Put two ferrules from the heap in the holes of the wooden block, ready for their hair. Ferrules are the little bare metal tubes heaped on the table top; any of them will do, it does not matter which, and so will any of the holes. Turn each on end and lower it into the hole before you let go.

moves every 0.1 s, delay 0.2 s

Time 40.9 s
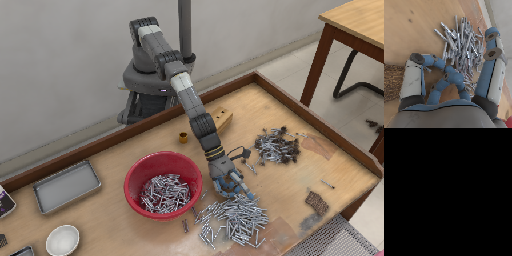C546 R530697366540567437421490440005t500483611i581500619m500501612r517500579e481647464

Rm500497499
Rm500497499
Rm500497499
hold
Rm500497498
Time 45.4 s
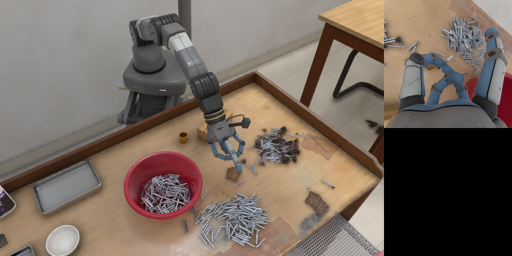C546 R528673382533580449407517467000t500481612i581500619m500494609r517500579e480619472

R497490515506507495500
R496488520507509494500
R495489521508511493500
R495490521509513492500
R496491520510513492500
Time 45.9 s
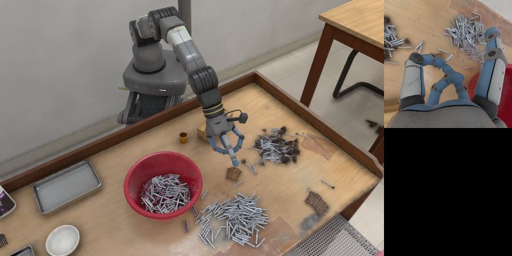C546 R527671387533581452406525476000t500482612i581500619m500495610r517500579e478613475

R496491520510513492500
R496492519510514492500
R497493518511514492500
R497494518511513492500
R496495517510513492500
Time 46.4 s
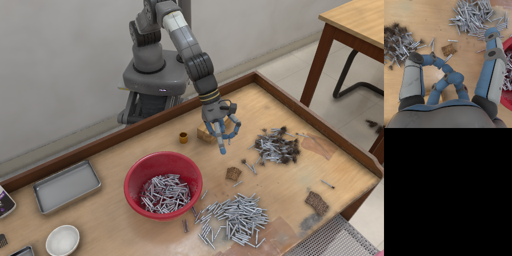C546 R525667397535583458409541505000t500482612i581500619m500495610r517500579e475604482

R496495517510514492500
R497496516510514492500
R497496516510513491500
R497497516510513491500
R497497516510513492500
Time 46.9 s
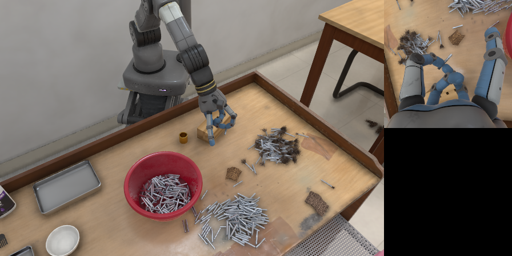C546 R524665406539585465422551536000t500482612i581500619m500495610r517500579e473599486

R497497516510513492500
R497498516510513492500
R497498515510513492500
R497499515510514492500
R497499515510514492500
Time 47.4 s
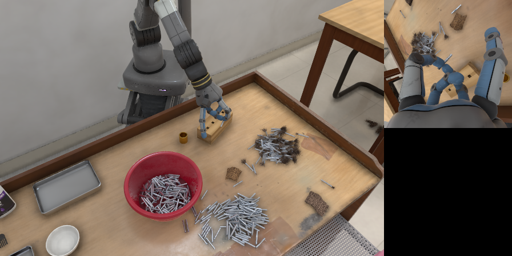C546 R523664414545584470443553563000t500482612i581500619m500495611r517500579e470594491

R497499515510513492500
R497500515510513491500
R497501515510513491500
R497502515510513492500
R498502514510513492500
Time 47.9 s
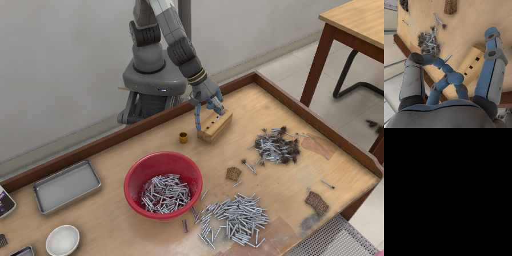C546 R522664422551582474470546584000t500482612i581500619m500495611r517500579e467591495

R498503514510513492500
R497504514510513492500
R497505514509513492500
R497506514508512493500
R498509514507509494500
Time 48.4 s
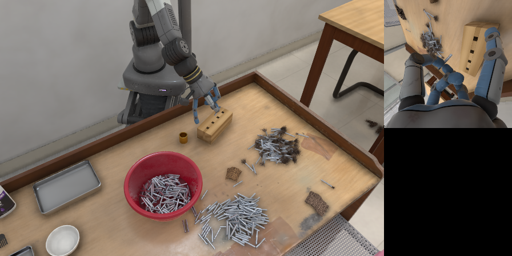C546 R521666430557578475498531595000t500482612i581500619m500495611r517500579e465588499

R498511512505506496500
R498513509
R499513506501501499500
R499508503
hold
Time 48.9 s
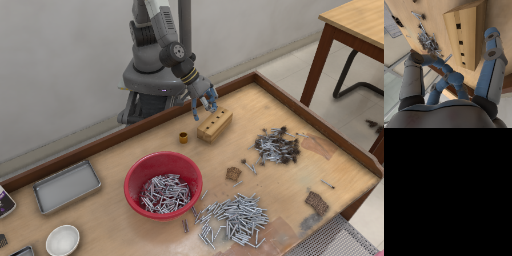C546 R520672436561575475515520597000t500482612i581500619m500495611r517500579e464588501

hold
hold
R497501498501497499500
R495505496504494499500
R494507496505492499500
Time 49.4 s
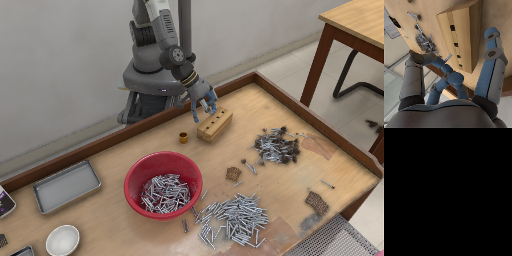C546 R520675436561575475516520597000t500482612i581500619m500495611r517500579e465588500

R495507497505492498500
R497506498504494499500
R499504500503496499500
R500501501
hold
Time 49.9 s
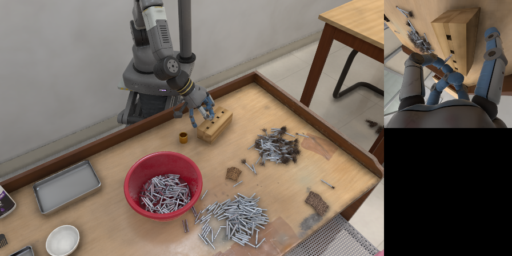C546 R518678434565575488504512599000t500482612i581500619m500495611r517500579e465592492

hold
R501501500501500500500
R504503500502500500500
R505503501
R503502502
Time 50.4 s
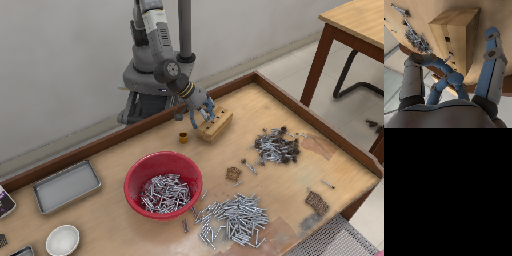C546 R519680434566575491502509600000t500482612i581500619m500495611r517500579e465593490

R502501503
R502500502
R501500501500500502500
R499501501500500503500
R497501501500500503500
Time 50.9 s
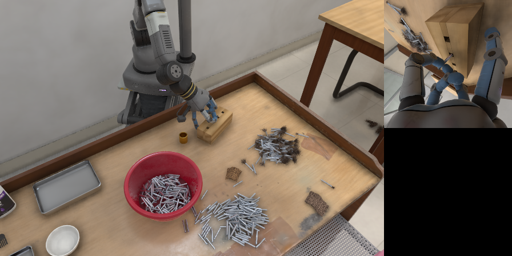C546 R521681435565575492502509600000t500482612i581500619m500495611r517500579e466594489

R496500500500500503500
R497500500500500503500
R497501501500500503500
R497501501500500503500
R498501500499500503500
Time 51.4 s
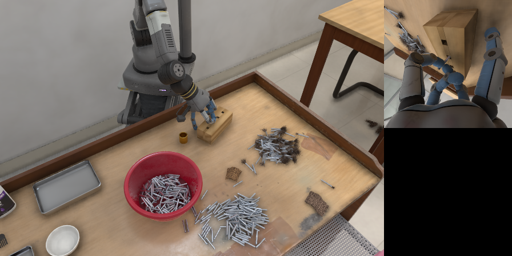C546 R519682435561579492502508600000t500482612i581500619m500495611r517500579e467594490

R498502500499501503500
R498502501500501504500
R499501502501500505500
R499501501500500506500
hold
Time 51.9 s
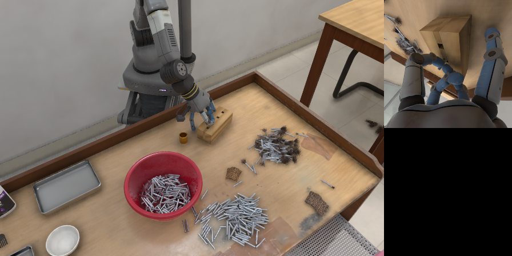C546 R518684435555583492502509600000t500482612i581500619m500495611r517500579e467594490

hold
hold
Rt500499500m500502502
Rt500499500
Rt500500501
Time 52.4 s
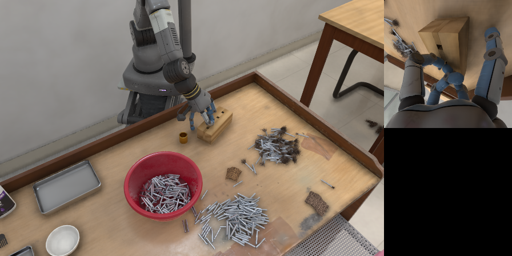C546 R518685435552585492502509600000t500482612i581500619m500495611r517500579e468594490

Rt500501500m500502501
Rm500501501
hold
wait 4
R499495501t500497499i513500492m500519498r469500541
R499490501t500486500m500535501r411500545
